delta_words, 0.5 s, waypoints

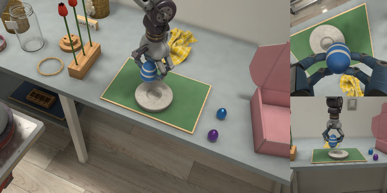R 54 669 654, 1 100 4, -73 -2 69, 48, tips 18 -32 131, 18 32 131, -18 18 127, -18 -18 127. Base. Camera 767, 3 78 63, 100 -4 0

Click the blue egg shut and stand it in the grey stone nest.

R right 21 down 8 near 33 tipaway 0 close 14t500510496i500486495r500501500 B500500500
